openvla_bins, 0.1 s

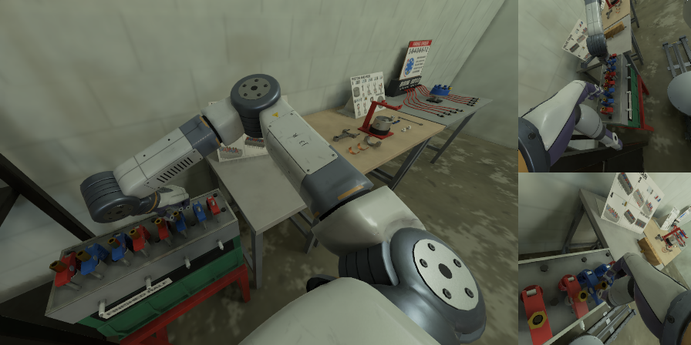R -248 125 516, -1 76 65, 32 -61 72, 4, tips 13 33 124, 16 59 125, 7 45 63, -10 43 56, -22 42 51. L -449 170 155, 0 76 65, -50 56 -66, 96, tips 15 12 123, 21 -106 124, 4 -106 125, -13 -107 122, -28 -104 102. Base. Head -40 40. Camera 550, 0 -76 -64

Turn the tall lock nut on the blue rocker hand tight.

128 128 128 128 128 128 0 127 121 130 127 134 130 128 128 128 128 128 128 128 128 128 128 128 128 128 128 128 255 128 128 128 128 128 128 128 128 128 128 128 128 128 128 128 128 128 128 128 128
